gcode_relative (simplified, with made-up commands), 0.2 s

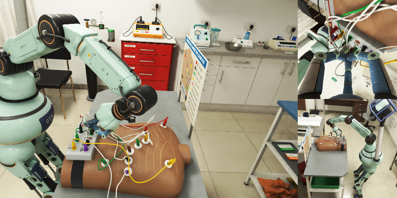R 371 -261 177, -68 32 -66, -22 -95 -23, 0, tips 0 -9 133, 7 3 131, -6 6 134. Base. Camera 538 -828 631, 5 86 -50, 100 -2 6

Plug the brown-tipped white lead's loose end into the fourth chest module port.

G91 G1 X0.0 Y-0.1 Z-4.0 A-0.1 B0.3 C0.0 S0.0
